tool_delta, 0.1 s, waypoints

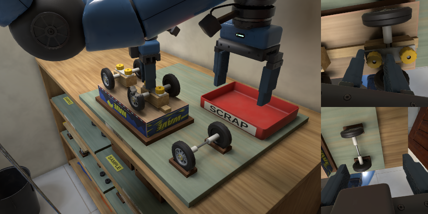R 151 223 433, 0 100 0, 60 0 -80, 94. L -43 301 645, 0 100 0, 31 0 -95, 35. Base. Camera 1248, -2 52 86, 100 3 0

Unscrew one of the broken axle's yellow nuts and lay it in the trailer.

R500500500 L500500500500500499486 B499500500
